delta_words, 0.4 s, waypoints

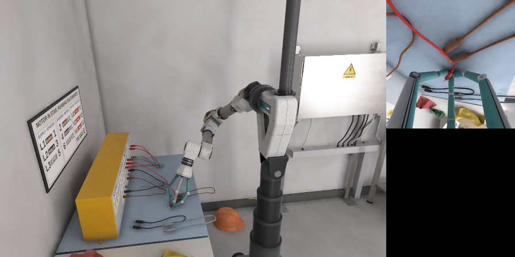R -119 814 1067, -33 84 -44, 79 -1 -61, 9, tips 0 -14 199, 5 7 197, -7 7 197. Base. Camera 1675, -1 36 93, 100 3 0

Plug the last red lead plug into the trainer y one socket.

R right 20 up 40 away 20 tipaway 1 cw 3 tipright 4 close 9t500515495i494490496m509490495 B500500500
